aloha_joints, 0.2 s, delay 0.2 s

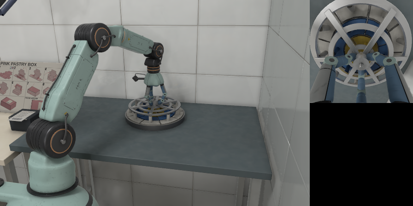R joints 25 24 79 5 67 0, 488 -228 84, -1 0 -100, 89 -45 -1, 30, tips 0 -23 146, 19 11 146, -21 12 146. Torso joints 153. Base. Camera -777 -526 600, 90 21 -37, 22 -98 -2
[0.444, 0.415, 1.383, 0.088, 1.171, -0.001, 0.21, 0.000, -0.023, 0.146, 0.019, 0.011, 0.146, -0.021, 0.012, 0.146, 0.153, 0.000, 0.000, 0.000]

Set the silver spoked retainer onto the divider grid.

[0.445, 0.417, 1.387, 0.089, 1.165, -0.002, 0.11, 0.000, -0.014, 0.142, 0.008, 0.003, 0.140, -0.010, 0.004, 0.141, 0.153, 0.000, 0.000, 0.000]
